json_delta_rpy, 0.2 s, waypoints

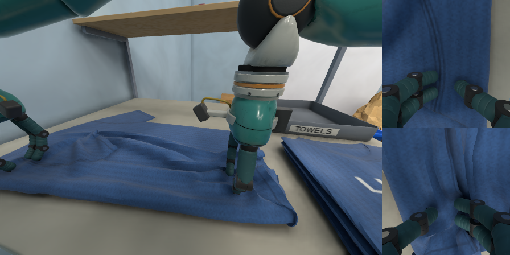R 376 -16 28, -1 1 -100, 100 -1 -1, 20, tips 0 -19 145, 12 18 147, -12 18 147. L 313 438 28, 0 0 -100, -100 1 0, 20, tips 0 19 145, 12 -18 147, -12 -18 147. Base. Head 14 26. Camera 191 23 209, 87 22 -43, 25 -97 0

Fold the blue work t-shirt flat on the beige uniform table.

{"right": {"position": {"x": -0.1, "y": 0.0, "z": -1.6}, "thumb": {"thumb_x": 0.0, "thumb_y": -0.3, "thumb_z": 0.1}, "index": {"index_x": 0.0, "index_y": -0.1, "index_z": 0.0}, "middle": {"middle_x": 0.0, "middle_y": -0.1, "middle_z": 0.1}}, "left": {"position": {"x": 0.0, "y": 0.0, "z": -2.0}, "thumb": {"thumb_x": 0.0, "thumb_y": -0.3, "thumb_z": -0.2}, "index": {"index_x": 0.0, "index_y": 0.4, "index_z": 0.3}, "middle": {"middle_x": 0.0, "middle_y": 0.3, "middle_z": -0.3}}, "head": {"pan": -0.1, "tilt": -0.1}}
